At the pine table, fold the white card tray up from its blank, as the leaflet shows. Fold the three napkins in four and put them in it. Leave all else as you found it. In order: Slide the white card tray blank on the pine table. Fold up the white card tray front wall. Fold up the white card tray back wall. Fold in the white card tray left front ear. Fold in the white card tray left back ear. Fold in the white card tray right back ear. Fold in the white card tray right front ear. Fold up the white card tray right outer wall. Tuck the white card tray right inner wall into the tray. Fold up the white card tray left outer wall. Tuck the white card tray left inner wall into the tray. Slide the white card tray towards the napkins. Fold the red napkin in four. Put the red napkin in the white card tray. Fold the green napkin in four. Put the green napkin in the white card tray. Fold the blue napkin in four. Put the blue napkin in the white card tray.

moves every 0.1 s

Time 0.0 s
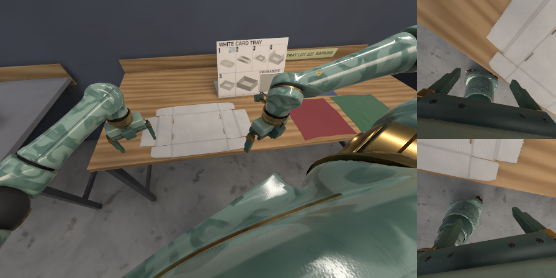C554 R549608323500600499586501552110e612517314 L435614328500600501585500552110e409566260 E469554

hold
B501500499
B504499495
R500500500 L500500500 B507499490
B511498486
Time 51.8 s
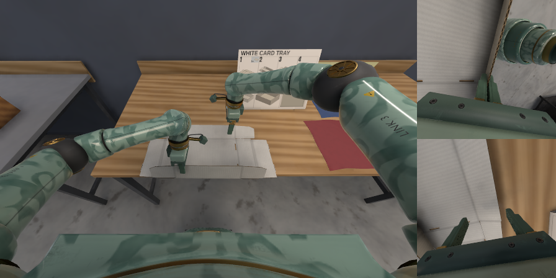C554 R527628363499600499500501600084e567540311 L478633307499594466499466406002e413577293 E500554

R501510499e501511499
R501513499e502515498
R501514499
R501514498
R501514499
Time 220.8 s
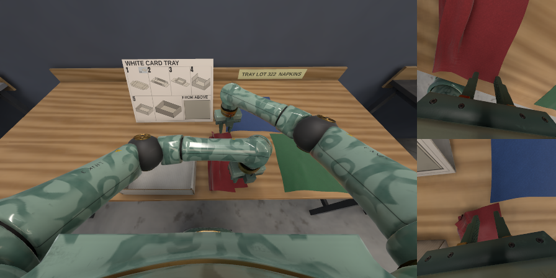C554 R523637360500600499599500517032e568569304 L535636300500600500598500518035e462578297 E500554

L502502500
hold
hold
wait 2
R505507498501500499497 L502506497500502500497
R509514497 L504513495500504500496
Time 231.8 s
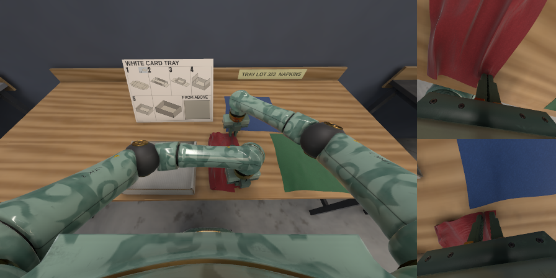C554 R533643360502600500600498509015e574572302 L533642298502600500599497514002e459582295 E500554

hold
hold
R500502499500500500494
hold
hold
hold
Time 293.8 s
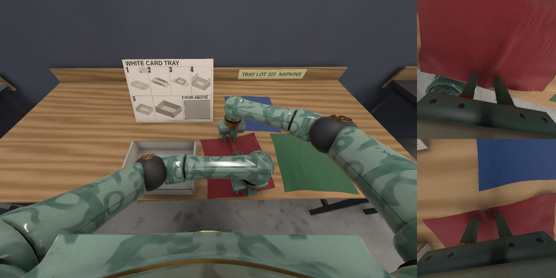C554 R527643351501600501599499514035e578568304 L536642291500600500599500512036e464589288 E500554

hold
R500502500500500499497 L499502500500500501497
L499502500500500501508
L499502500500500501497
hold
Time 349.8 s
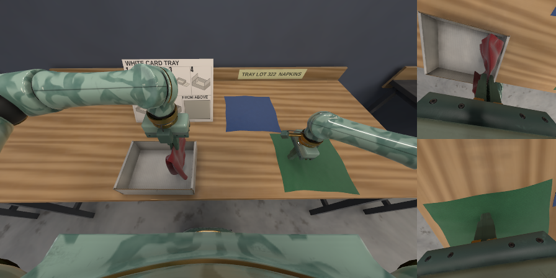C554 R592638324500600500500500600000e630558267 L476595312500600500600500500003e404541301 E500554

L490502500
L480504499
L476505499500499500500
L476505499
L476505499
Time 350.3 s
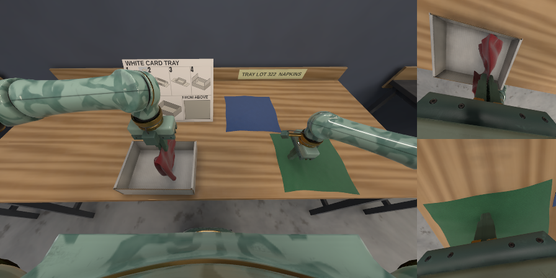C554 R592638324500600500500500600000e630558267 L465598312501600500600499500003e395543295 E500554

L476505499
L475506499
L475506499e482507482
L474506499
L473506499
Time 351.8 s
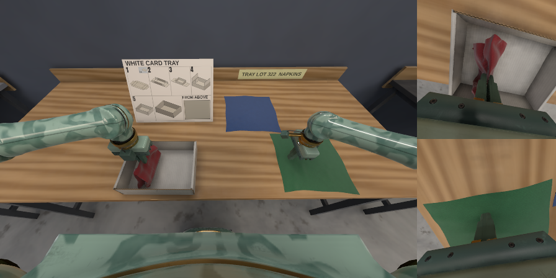C554 R592638324500600500500500600000e630558267 L443620311499600500600501500003e379554276 E500554

L521518499
L520518499
L520517500
L520516500
L519516499
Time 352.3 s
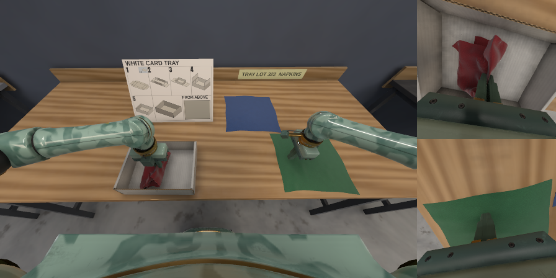C554 R592638324500600500500500600000e630558267 L455630312500600500600500500003e388561284 E500554

L518516499
L518516499
L518515500
L519513500
L518511500
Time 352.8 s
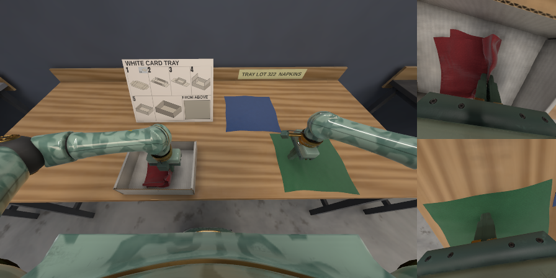C554 R592638324500600500500500600000e630558267 L464638311500600500600500500003e397568288 E500554

L511506500
hold
L500500499
hold
hold
L503499499500500500511
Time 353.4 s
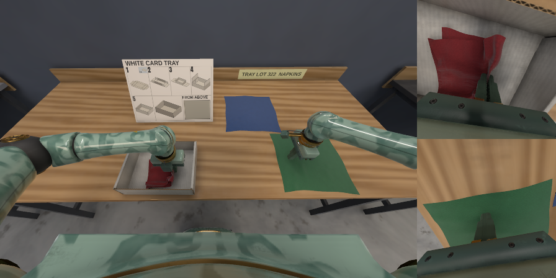C554 R592638324500600500500500600000e630558267 L467639311500600500600500500003e399570289 E500554

L506498500
L508496500
L508494500
L509497500
L510501500
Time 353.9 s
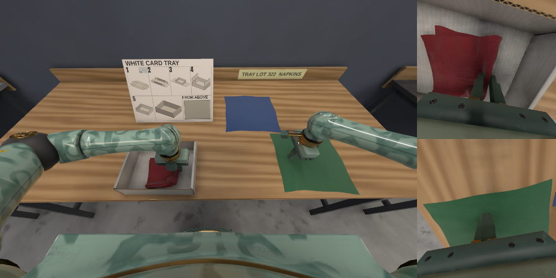C554 R592638324500600500500500600000e630558267 L472638312500600500600500500014e402569292 E500554

L509503500
L508504500
L506505499
L503504499
L499494500
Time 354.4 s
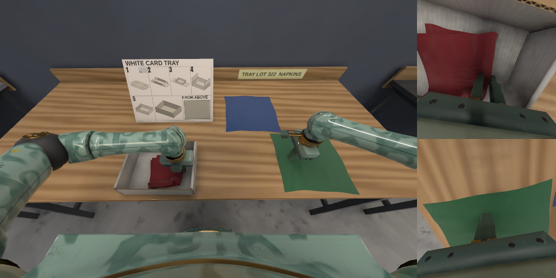C554 R592638324500600500500500600000e630558267 L475640311500600500600500500014e406571293 E500554

L495483499
L487476498
L482476496
L488485497
L496496499
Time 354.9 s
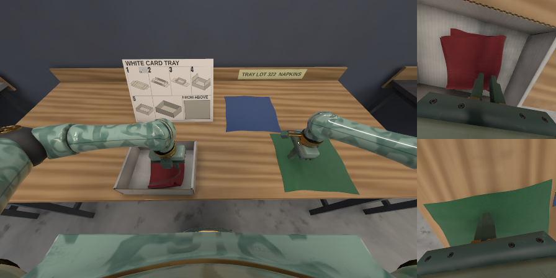C554 R592638324500600500500500600000e630558267 L469630311500600501600500500014e399565292 E500554

hold
L500500500
hold
L498500498500500500536
L491503494
L484506489500500500540
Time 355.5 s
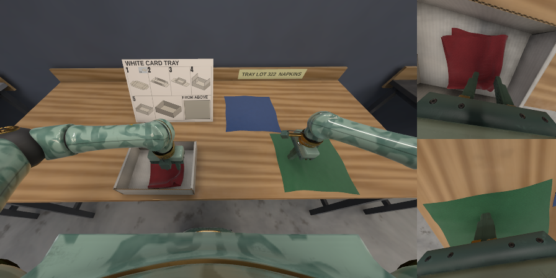C554 R592638324500600500500500600000e630558267 L467631309500600500600500500050e397565291 E500554

L481509485500500500531
L482511483
L488511485
L494510486
L497509488
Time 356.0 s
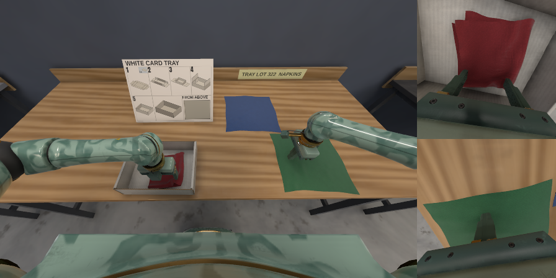C554 R592638324500600500500500600000e630558267 L459636301500600500600500500081e391567283 E500554

L499509489
L500508491
L500507494
L500504497
hold
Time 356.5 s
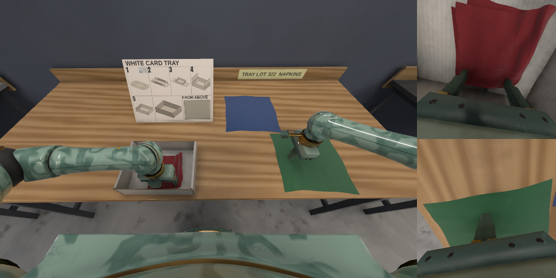C554 R592638324500600500500500600000e630558267 L459640298500600500600500501080e390569281 E500554

L500500499
hold
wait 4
R500508500 L500490500500500500497
R500515500 L500480500
R500514500 L500476500
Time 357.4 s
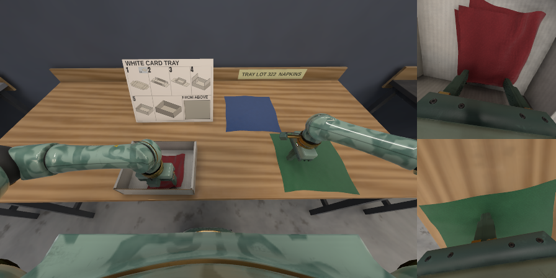C554 R592641324500600500500500600000e630560268 L459636298500600500600500501077e389567282 E500554

R499509500 L500475500500500500496
R489504499 L500473500
R479501499 L501472499499500500496
R474501500 L503473498
R473501500 L506475497500500500496
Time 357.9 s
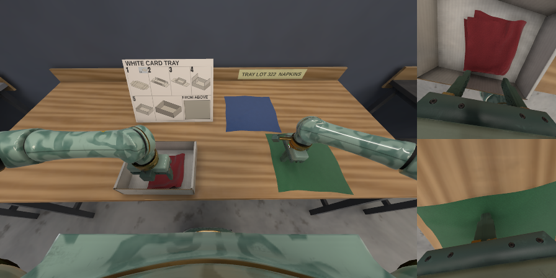C554 R585644324500600500500500600000e627562271 L460621297500600500600500500069e388559285 E500554

R472501499 L509477495
R472501499 L511479493500500500496
R471501499 L512480493
R470501500e487504515 L512483493499500500496
R470501500 L508490496
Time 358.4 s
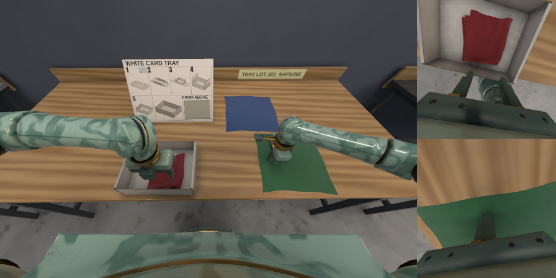C554 R569644324501600500500500600000e621565278 L465610294500600500600500500057e393552292 E500554

R468501500 L503497499500500500496
R467501499
R468501499 L499500499500500500496
R468501500
R468501500 L500499500500500500497
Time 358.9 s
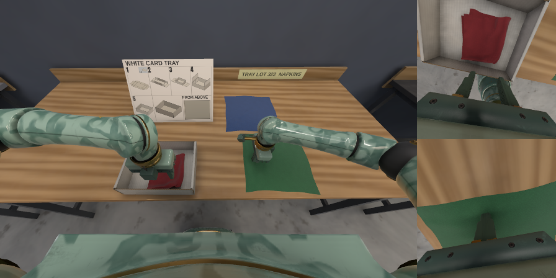C554 R554644324501600500499500600000e611569286 L466609293500600500600500501049e393551292 E500554

R467501499499500501500
R467501499 L500500500
R468501500
R469501500
R469501499
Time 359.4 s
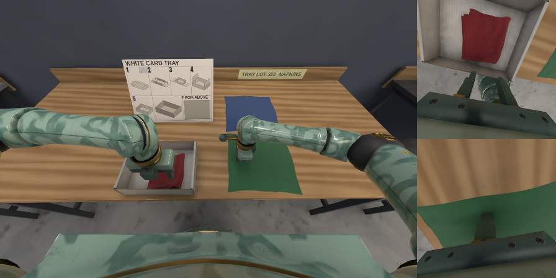C554 R536643324500600500499500600000e598572294 L466609293500600500600500501046e394551292 E500554

R470501499
R471501499
R472501499
R472501500
R473501500
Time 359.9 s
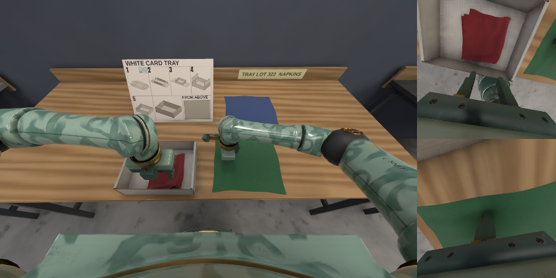C554 R519643324501600500499500600000e585574299 L466609293500600500600500501046e393551292 E500554

R474501499
R476501499
R485501500
hold
hold
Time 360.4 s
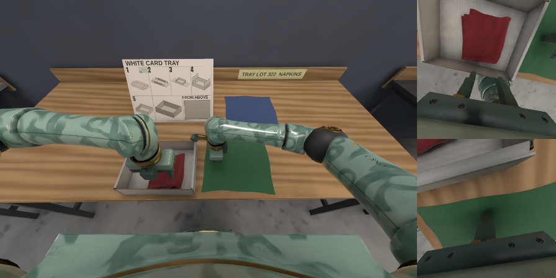C554 R509643324501600500499500600000e577574300 L466609293500600500600500500046e394551292 E500554

R500501499
L502500500
R500497500 L510501500e510505507
R501492501500502500500 L519502499
R504485506500507500500 L523503499
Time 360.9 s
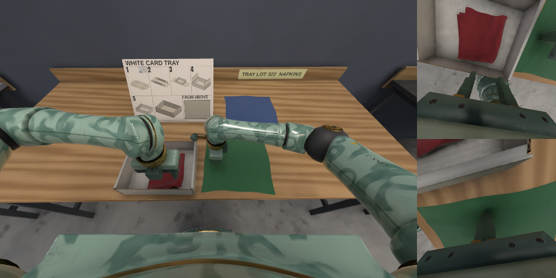C554 R509642324500600500501500600000e577573301 L471610293500600500600500501046e398553295 E500554

R506481511500512501500 L524503499
R507484512500515501500 L524503499
R508489512499516500500 L524504499
R509494512499517499500 L525504499
R509497511500517500500 L527504499e528507510
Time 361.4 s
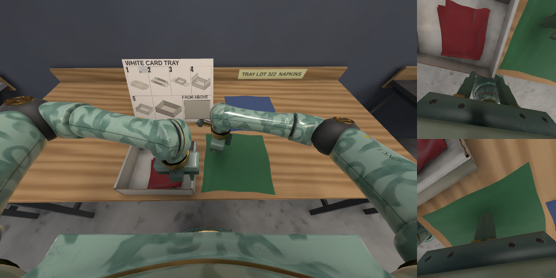C554 R513635331500600500528500596000e580568303 L484612293500600500600500501046e412554303 E500554

R510499511500517500500 L527503499e528507508
R510500511500518500517 L528503498e528505507
R510499511500518500500 L528504498e529504506
R511499511500518500505 L528505499e528505505
R511499512500519500500 L528506500e528506504
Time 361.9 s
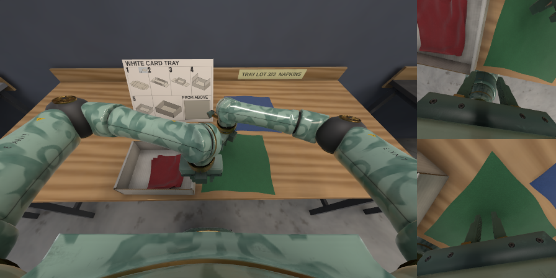C554 R519635337500600500559500581022e582567303 L500615292500600500600500501046e429557307 E500554

R511499512500520500505 L527507500e527508502
R511499513500519500500 L526509500500501500500
R511499512500519500505 L525512501500502500500
R511499512500519500500 L524513501
R511499512500519500505 L524514502501501499500
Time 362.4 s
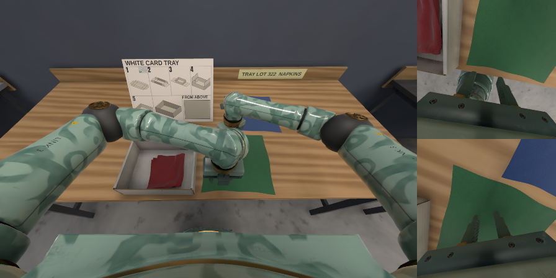C554 R524634343500600500583500556032e584565303 L513619293499600500600501499046e443562307 E500554

R511499511500518500500 L523514502501502499500
R510499511500518500504 L522514502
R509499511500517500500 L521513502500501499500e518514492
R509499510500517500504 L519514501500502499500
R509500510500516500500 L517515501
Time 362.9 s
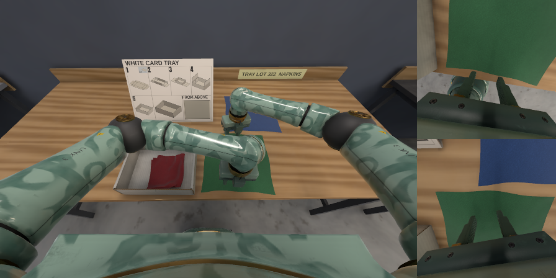C554 R530634350500600500598500521045e584564303 L526628294500600500600500496046e454569303 E500554

R509502510500516500500 L514516501
R509509509500516500500 L511518501
R509515507500514500500 L508518501
R505511504500508500500 L504511500
L501503499
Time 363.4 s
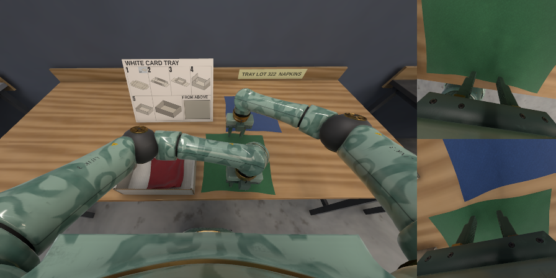C554 R535639355500600500600500495045e583566303 L532637295500600500600500495046e460574299 E500554

hold
hold
R499505501500500499500 L500505501
R499509503500500498500 L500510501500501501500
R499509502500500498500 L499509500
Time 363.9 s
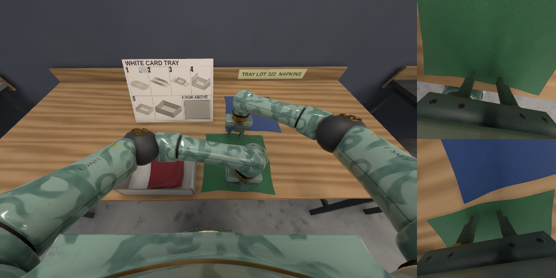C554 R534641356501600500600499495045e581567303 L532640295500600500600500495046e460575299 E500554

R500507501 L500507499500500500500
R499505500 L500506499
R500503500 L500504500
R500502499
hold
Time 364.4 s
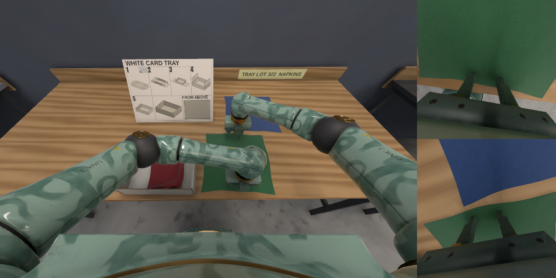C554 R534643356502600500600498495045e579568303 L532642295500600500600500495046e460577298 E500554

hold
R500502499500500500497 L499502500500500500497
hold
R501502499500500499497 L499502500500500501497
hold
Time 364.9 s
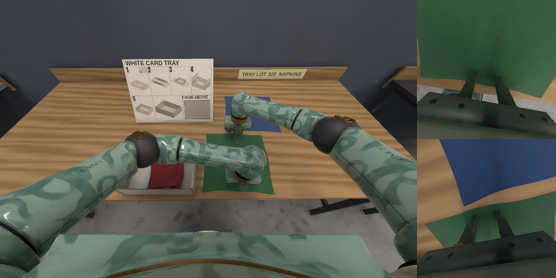C554 R534643356502600501600498495039e579568303 L532642295500600500600500495041e460577298 E500554

hold
R501502500499500500497 L499502500500499500497
hold
R501502499 L499502500500500501497
hold
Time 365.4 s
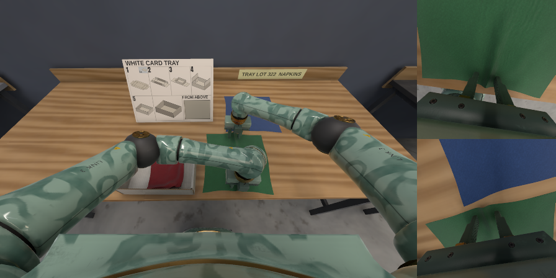C554 R534643356502600500600498495036e579568303 L532642295500600500600500495035e460577298 E500554

hold
R501502499500500499497 L499502500500500500497
R501502499500500500496
L499502500500500501497
R501502499500500499497
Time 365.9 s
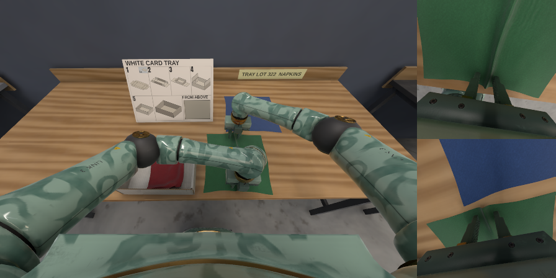C554 R534643356501600500600499495029e580568303 L532642295500600500600500495029e460577298 E500554

hold
hold
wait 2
R501502500499500500496 L499502500500500500496
hold
R501502499500500500497 L499502500500500501497
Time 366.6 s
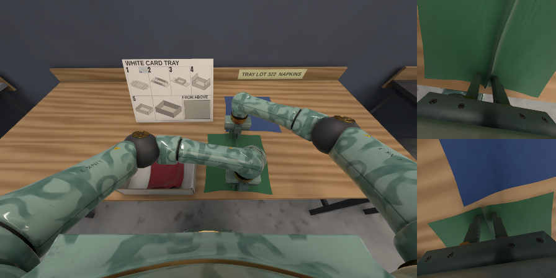C554 R534643356502600500600498495025e579568303 L532642295501600500600499495025e460577298 E500554

hold
hold
hold
R501502499500500499496 L500502500500500500496
hold
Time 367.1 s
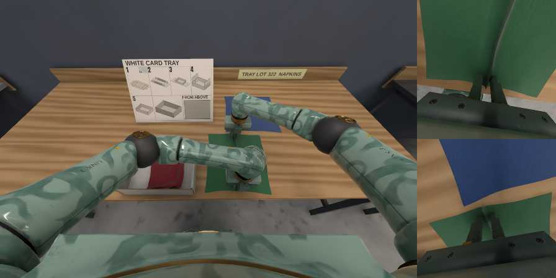C554 R534643356502600501600498495019e580568303 L532642295500600500600500495018e460577298 E500554

R500502499499500500497 L499502500500500501497
hold
hold
hold
R501502499500500500496 L499502500500500500496
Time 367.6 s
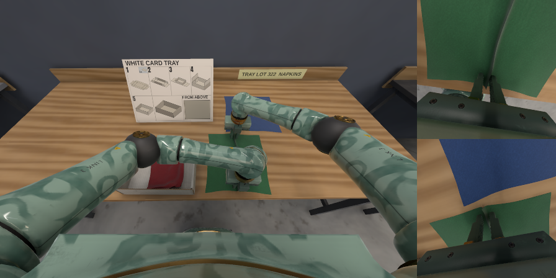C554 R534643356502600500600498495012e579568303 L532642295500600500600500495011e460576298 E500554

hold
R501502500500500499497 L499502500500500500497
hold
L499502500500499501503
hold
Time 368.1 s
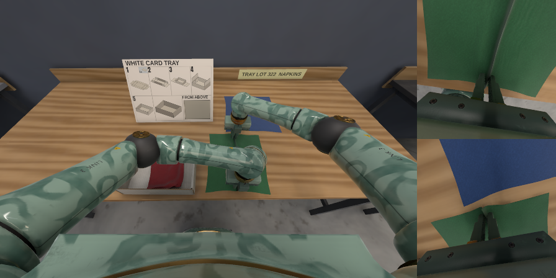C554 R534643356502600500600498495008e579568303 L532642295500600500600500495010e460577298 E500554

R501502499499500500497 L499502500500500500497
hold
R500502499500500500497 L499502500500500501497
hold
hold
